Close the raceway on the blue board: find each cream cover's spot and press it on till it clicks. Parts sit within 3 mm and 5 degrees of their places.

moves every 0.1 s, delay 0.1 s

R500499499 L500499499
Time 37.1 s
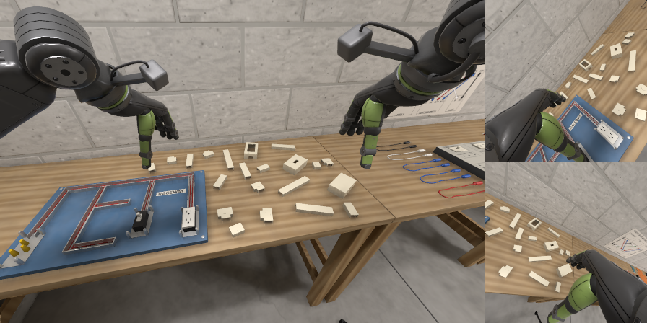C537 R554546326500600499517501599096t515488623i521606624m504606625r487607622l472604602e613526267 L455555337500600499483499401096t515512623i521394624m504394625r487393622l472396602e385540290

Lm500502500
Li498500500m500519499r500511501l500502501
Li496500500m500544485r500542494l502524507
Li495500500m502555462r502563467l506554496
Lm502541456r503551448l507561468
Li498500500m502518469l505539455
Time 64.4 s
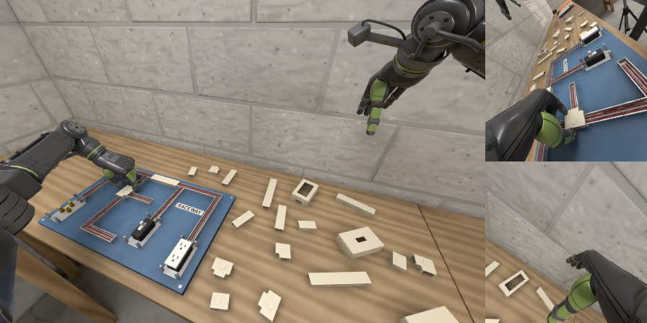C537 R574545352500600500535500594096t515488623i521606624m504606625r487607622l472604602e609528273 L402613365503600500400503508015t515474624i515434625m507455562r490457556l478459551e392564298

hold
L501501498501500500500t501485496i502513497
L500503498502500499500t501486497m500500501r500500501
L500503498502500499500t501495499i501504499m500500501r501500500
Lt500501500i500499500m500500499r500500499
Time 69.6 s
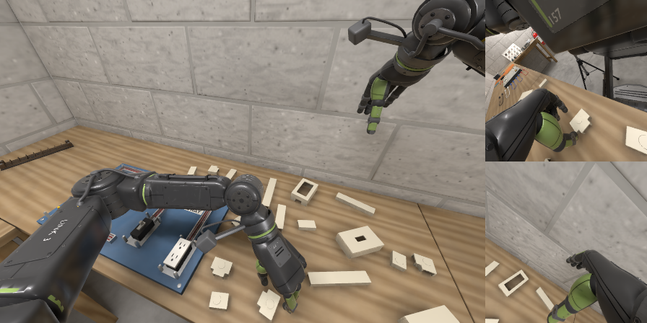C537 R574545352500600500535500594096t515488623i521606624m504606625r487607622l472604602e608527273 L516611285503600495436506576027t515482624i515424625m506457574r490460566l478461560e428571317

hold
hold
hold
L498504499500501499500
L498509499
L498512499
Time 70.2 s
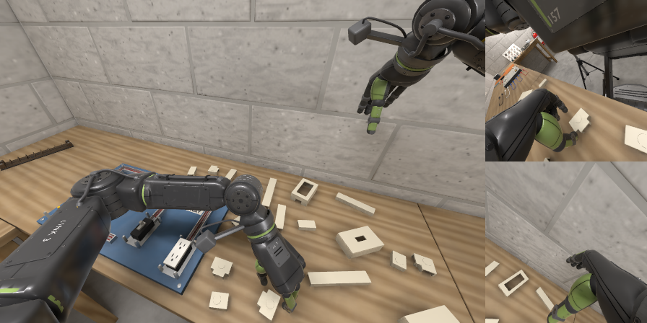C537 R574545352500600500535500594096t515488623i521606624m504606625r487607622l472604602e608527273 L516612285503600495436506577027t515482624i515424625m506457574r490460566l478461560e427572317

L499512500t500495500i500505500
L499509499
L500506499t500495500
Lt500496500i500504500
Lt500496500i500504500
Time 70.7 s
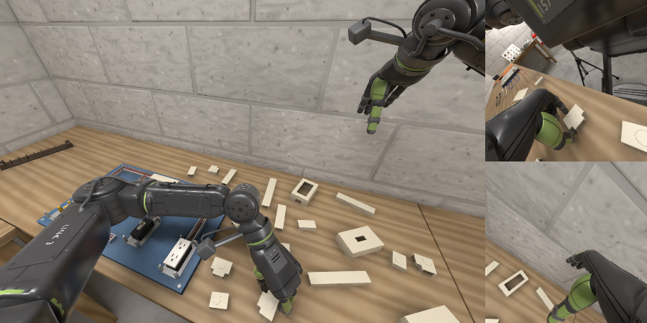C537 R574545352500600500535500594096t515488623i521606624m504606625r487607622l472604602e608527273 L516618285504600495436506577020t515477624i515428625m506457574r490460566l478461560e427575316

Lt500496500i500504500
Lt500496500i500505500
Lt500498499i500503499
Lt500493498i501507498m500500498r500500498l501499498
Lt500488497i501511497m500500497r500500497
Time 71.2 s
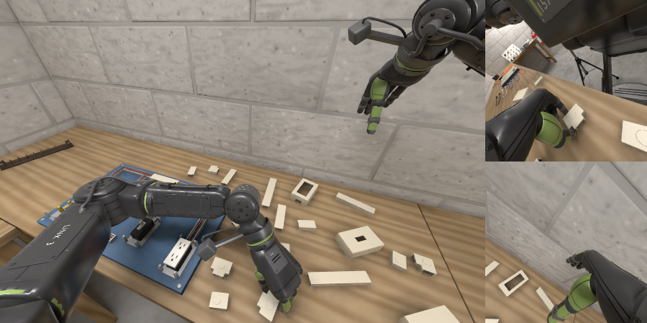C537 R574545352500600500535500594096t515488623i521606624m504606625r487607622l472604602e608527273 L516618285504600495436506577016t515475624i515431625m506457574r490460566l478461560e427575316

Lm500500497l501499497
L499498499t501488497m500500497r500500497
L499489499i502511497m500500497r500500497l501500498
L497478501500499500500m500500497r500500497l500500498
L490469511500493500500m500500497r500500497l500500498
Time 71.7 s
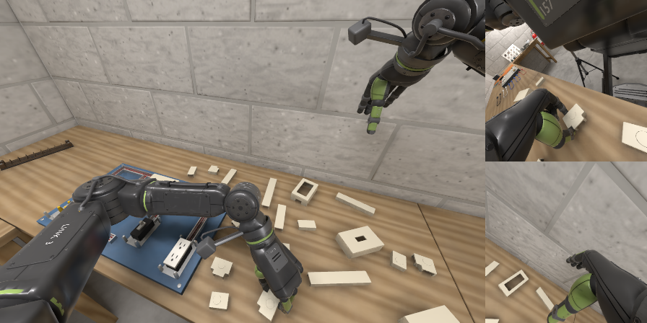C537 R574545352500600500535500594096t515488623i521606624m504606625r487607622l472604602e608527273 L516615285504600495436507577014t515473624i515432625m506456569r490460561l479460556e427574316

L480467521500487500500
L470475533500480499500i501511498m500500497r500499497l500499498e457482487
L463487541500475499500
L459495544500472500500t502489498m500500497l500499498
L459498544500472500500
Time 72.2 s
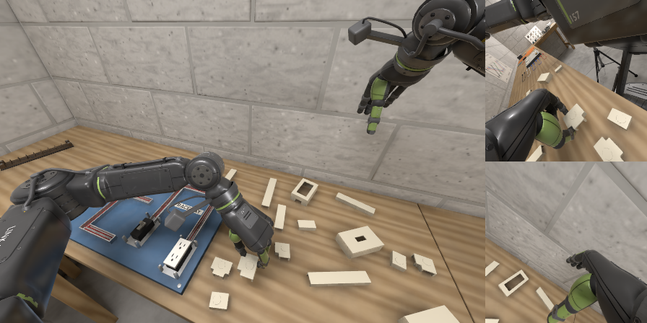C537 R574545352500600500535500594096t515488623i521606624m504606625r487607622l472604602e608527273 L502603301506600496415507552014t515473624i515432625m506456565r490459558l478459553e409566311

L460499545500472500500m500499498r499499499l500499498
L461499545500473500500
L461499545500473500500
L460499545500472501500r500498499e478493478
L460499545501472501500e481491480
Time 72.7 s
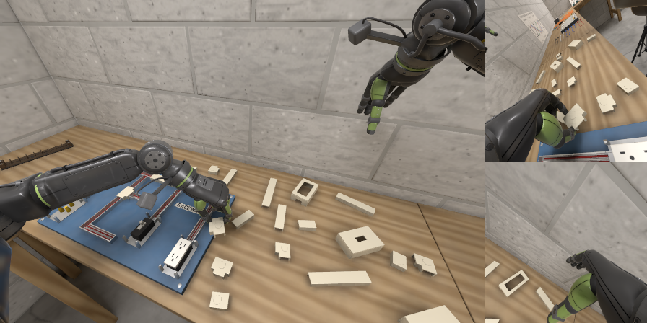C537 R574545352500600500535500594096t515488623i521606624m504606625r487607622l472604602e608527273 L481604326507600499400507502014t515473624i515432625m506455563r490458557l478458551e389564296

L461499544501473500500
L461499544500472500500
L461498545500472500500
L462498545501473500500
L462499544501473500500
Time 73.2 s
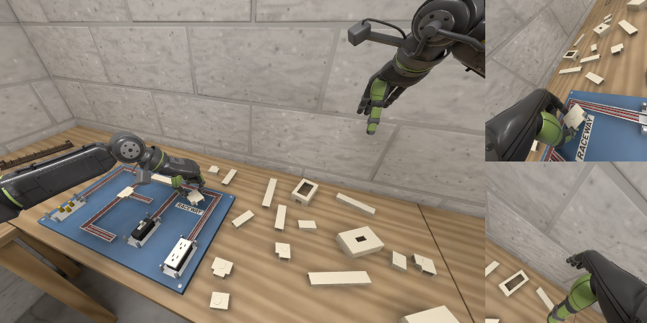C537 R574545352500600500535500594096t515488623i521606624m504606625r487607622l472604602e608527273 L460604352507600502412507452014t515473624i515432625m506455563r490457556l478458551e382562288

L464502542501474500500
L468505537501476501500
L480511524500484501500
L491515511500493501500e503501504
L499511502501498500500
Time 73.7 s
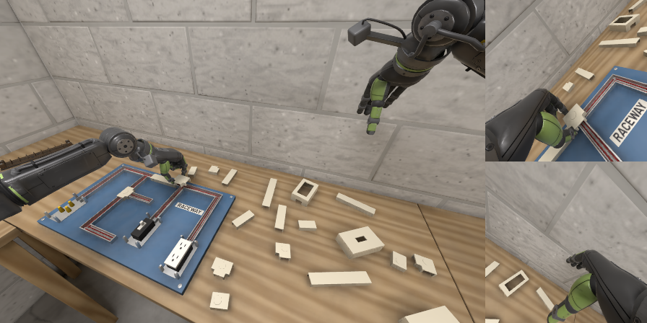C537 R574545352500600500535500594096t515488623i521606624m504606625r487607622l472604602e609527273 L444608370505600504438506422014t515473624i515432625m506455563r490457556l478458551e382562288

L501503499
hold
hold
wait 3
L502498499
hold
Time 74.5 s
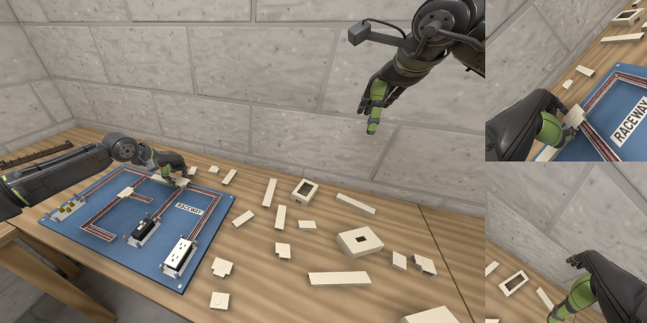C537 R574545352500600500535500594096t515488623i521606624m504606625r487607622l472604602e609527273 L444610371505600505438507422014t515473624i515432625m506455563r490457556l478458551e382562288

hold
hold
L500499499499499500500
L500500499498498500500t503489497
L500502499498499500500
L500503499
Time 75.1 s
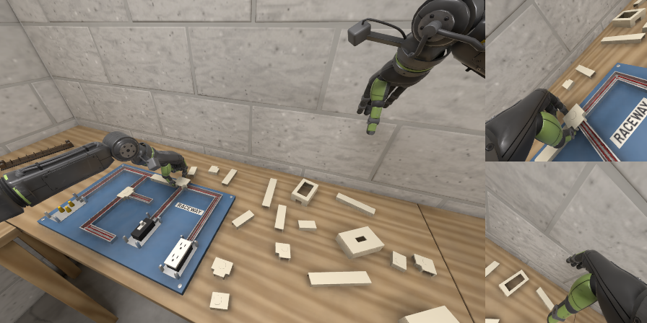C537 R574545352500600500535500594096t515488623i521606624m504606625r487607622l472604602e609527273 L444610371505600503439505421014t516473624i515432625m506455563r490457556l478458551e383562289

L500503499
L500503499
L501504499
L501504499t500489497
L501503498
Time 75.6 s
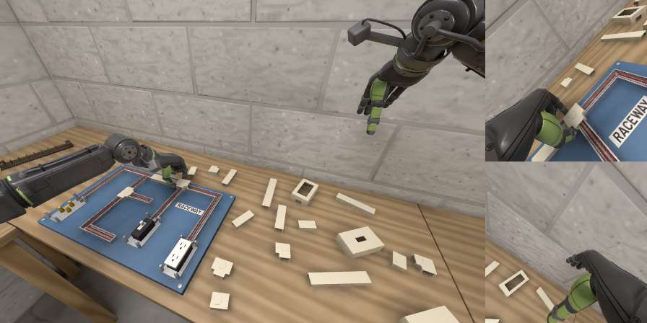C537 R574545352500600500535500594096t515488623i521606624m504606625r487607622l472604602e609527273 L444612371505600503439505421014t517473624i515432625m506455563r490457556l478458551e383563289

hold
hold
L501494498
L501488498
hold
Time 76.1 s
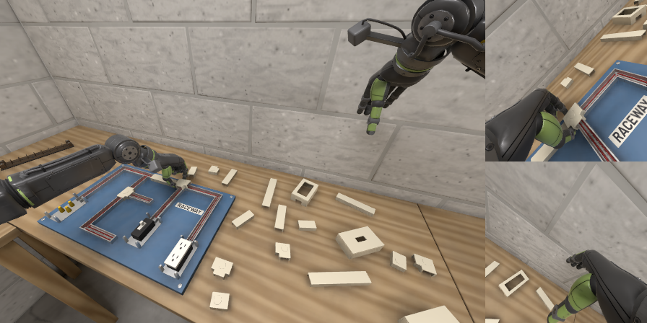C537 R574545352500600500535500594096t515488623i521606624m504606625r487607622l472604602e609527273 L444611371505600502439505421014t516473624i515432625m506455563r490457556l478458551e383563289

L500497499
hold
hold
hold
L501499499502500501500
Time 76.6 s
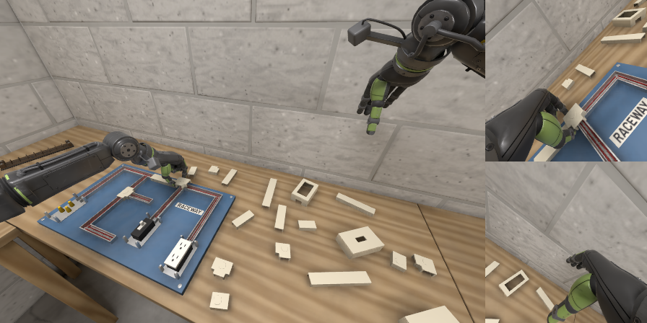C537 R574545352500600500535500594096t515488623i521606624m504606625r487607622l472604602e609527273 L444610371505600502439505421014t516473624i515432625m506455563r490457556l478458551e383563289

L501499498505500502500
L501499498506500503500
L500499498505500503500
L500500498
L500502499
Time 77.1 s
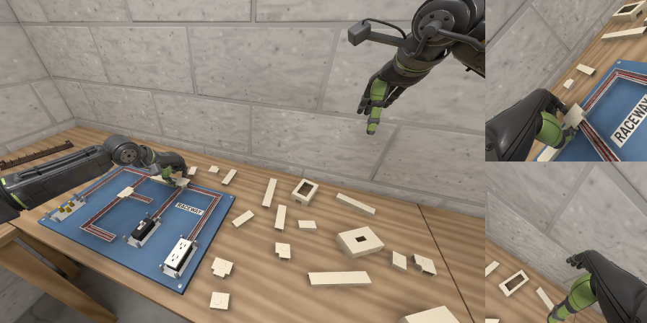C537 R574545352500600500535500594096t515488623i521606624m504606625r487607622l472604602e609527273 L444610371502599510439509421014t516473624i515432625m506455563r490457556l478458551e382563287

L501504499
L501504499
L501504499
L500506499
hold
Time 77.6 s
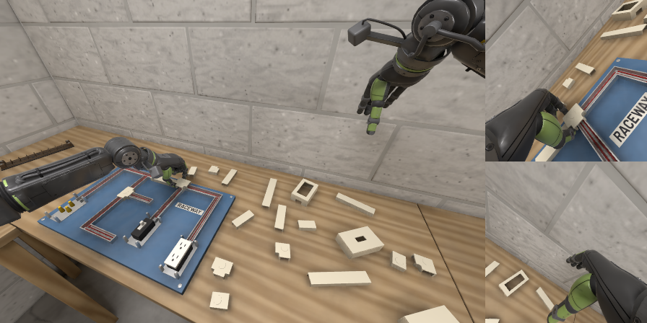C537 R574545352500600500535500594096t515488623i521606624m504606625r487607622l472604602e608528274 L444612371502599511439509421014t516472624i515432625m506455563r490457556l478458551e381563288

hold
L500498499
L500492499
hold
hold
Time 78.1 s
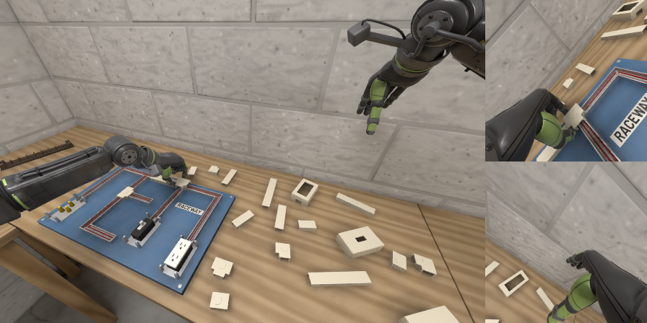C537 R574545352500600500535500594096t515488623i521606624m504606625r487607622l472604602e608528273 L444611371501600510439509421014t516473624i515432625m506455563r490457556l478458551e382563287

L500499498
hold
hold
hold
L501498499500500499500
L501499499501501498500
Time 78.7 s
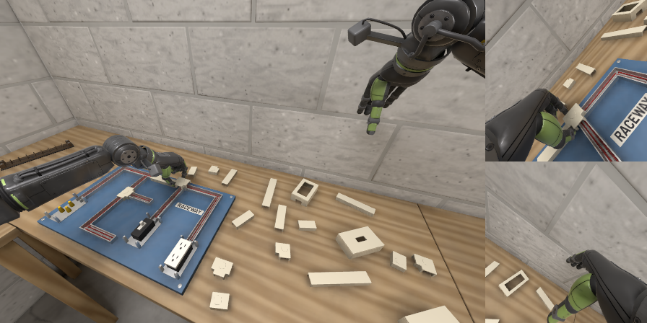C537 R574545352500600500535500594096t515488623i521606624m504606625r487607622l472604602e609527273 L444611371502599510439509421014t516473624i515432625m506455563r490457556l478458551e381563287

L501500499
L501501499500500499500
L501502499
L500504499
L500504499
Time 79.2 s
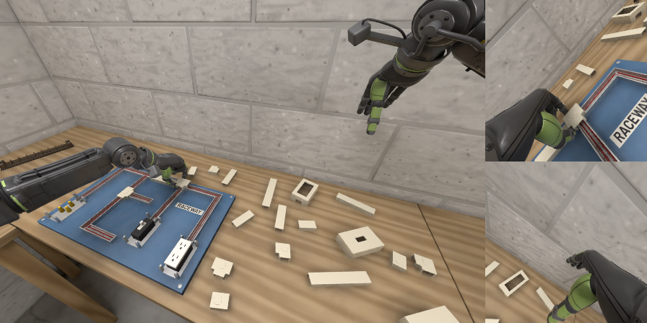C537 R574545352500600500535500594096t515488623i521606624m504606625r487607622l472604602e609527273 L444612371504599510439510422014t516473624i515432625m506455563r490457556l478458551e381563287

L500504499
hold
L501503498
Lt501491498i501512496
hold
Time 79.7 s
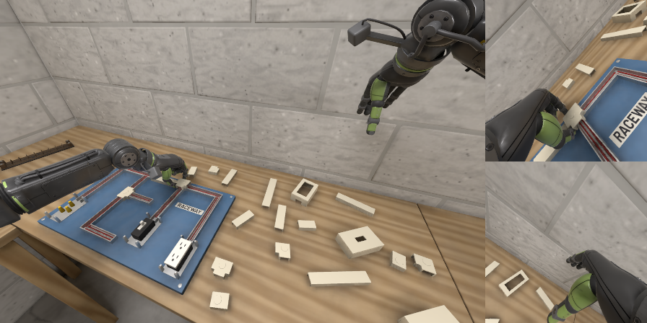C537 R574545352500600500535500594096t515488623i521606624m504606625r487607622l472604602e608528273 L444613371504599511439511422014t515472624i515432625m506455563r490457556l478458551e381564287

L500502499
L500496499
L501490498
L501491498
L500496499
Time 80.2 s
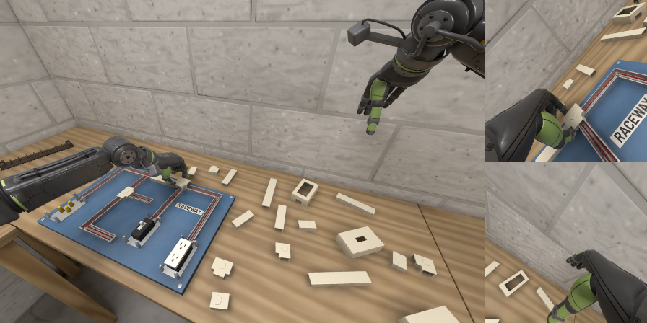C537 R574545352500600500535500594096t515488623i521606624m504606625r487607622l472604602e608527273 L444610371504599510439510422014t516473624i515433624m506455563r490457556l478458551e381563287

L500499499
hold
hold
L501499499499500502500
L502500499498499504500
L502501499
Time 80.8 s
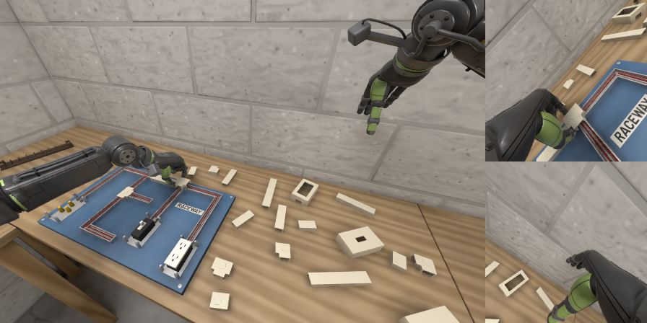C537 R574545352500600500535500594096t515488623i521606624m504606625r487607622l472604602e609527273 L444611371503599510439509422014t516474624i515433624m506455563r490457556l478458551e382563287

L501502499
L500503499
L500503499
L501502499
L502500498
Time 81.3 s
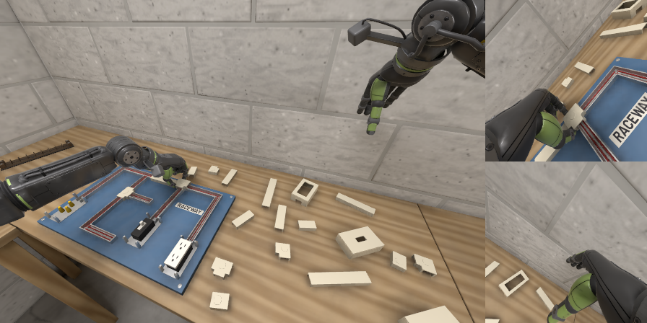C537 R574545352500600500535500594096t515488623i521606624m504606625r487607622l472604602e609527273 L444613371500600508439507421014t516474624i515433624m506455563r490457556l478458551e382564288

L502499499
L501499501
L500499501
L499498500
L498498499
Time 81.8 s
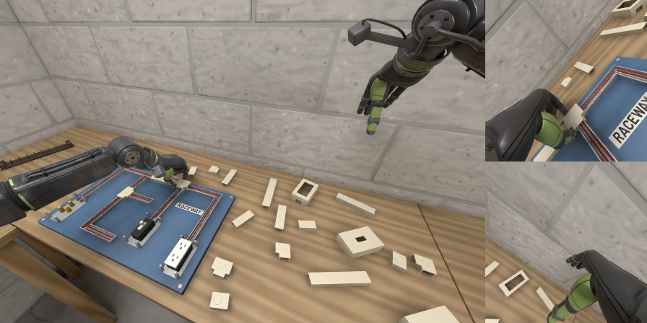C537 R574545352500600500535500594096t515488623i521606624m504606625r487607622l472604602e609527273 L445613371500600508439507421015t516474624i515434624m506455563r490457556l478458551e383564288

L499498498
L500499497t500488497i502510498
L501499497
L502499498
L502499499
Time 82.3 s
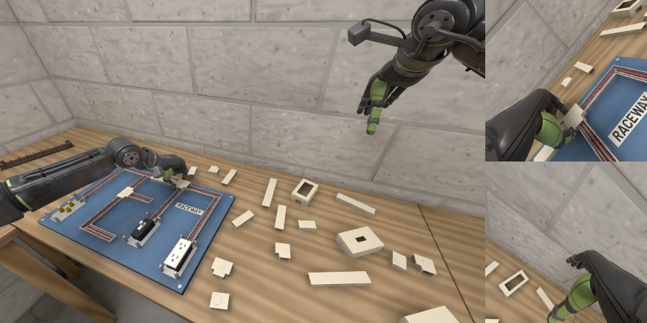C537 R574545352500600500535500594096t515488623i521606624m504606625r487607622l472604602e608527273 L444613370500600509439507421015t515473624i515433625m506455563r490457556l478458551e382564288

hold
L500500500
L500501500
L500502499
hold
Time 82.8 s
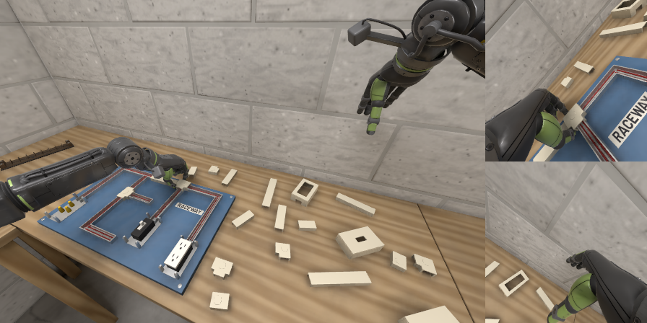C537 R574545352500600500535500594096t515488623i521606624m504606625r487607622l472604602e609527273 L445613371500600508439507421014t515474624i516433625m506455563r490457556l478458551e382564288

hold
hold
L500501499t502486497i502513497e501497502
L500503499500499499500
L499503499500498499500t500495499i500504499
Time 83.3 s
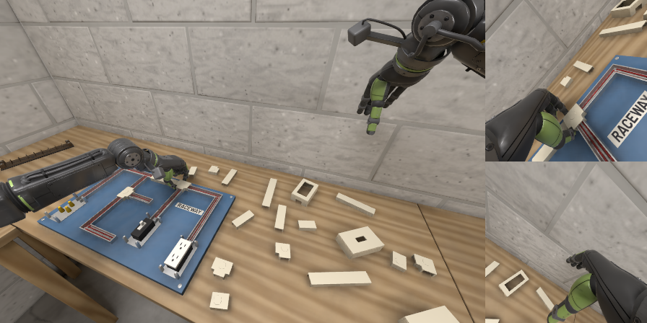C537 R574545352500600500535500594096t515488623i521606624m504606625r487607622l472604602e608527273 L444614371500600508439507421014t515473624i516433625m506455563r490457556l478458551e382563288

L500501499t500501500i500499500
Lt500504500i500497500
L501497499t500505500i500495500
L500490499
L502484500t500504500m500501503r500501502l500501501
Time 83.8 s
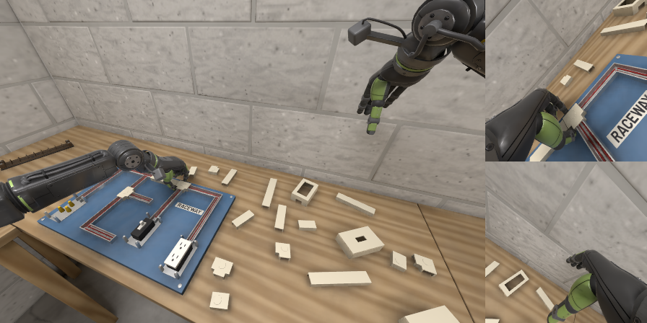C537 R574545352500600500535500594096t515488623i521606624m504606625r487607622l472604602e608527273 L444615371501600508441507420019t515477624i516430625m506455563r490457556l478458551e382563288

L508487503m500500506r500500504l501503503
L515494506i500499500m500500506r500501505l501502505
L518498508t500501500m500500506r500503505
L518499507i500499500m500501505r500503504l500500502
L511502504m500501504r500502503l500500503
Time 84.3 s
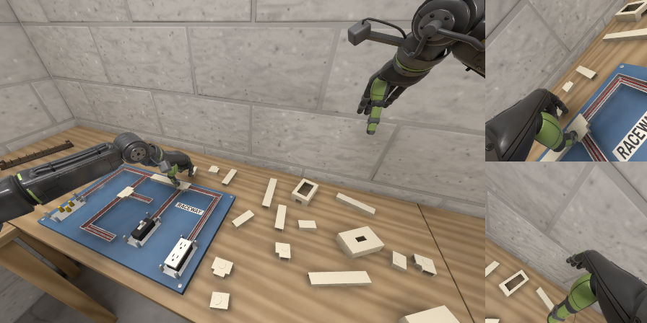C537 R574545352500600500535500594096t515488623i521606624m504606625r487607622l472604602e608527273 L449611373501600508440507420024t515480624i515426625m506456570r490458561l479461555e385563292

L504505500r500500502
L500511498r500500502l500500503
L500517499
L499518499t501500501r500500501
hold
